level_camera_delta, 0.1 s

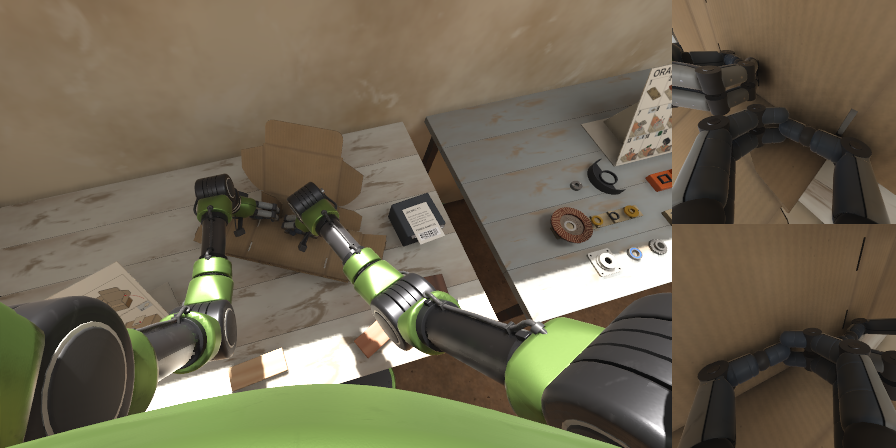R -124 897 419, -52 84 19, -82 -54 16, 0, tips 0 -3 128, 12 5 131, -12 5 131. L -182 879 458, 70 71 11, -71 68 19, 0, tips 0 4 128, 12 -4 131, -12 -4 130. Base. Camera 902, 0 90 44, 100 0 0

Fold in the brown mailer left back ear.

R500509499500500504500t500498500i500499499m500499499 L504502504500500500500t500499500i500501499m500500500 B500500500
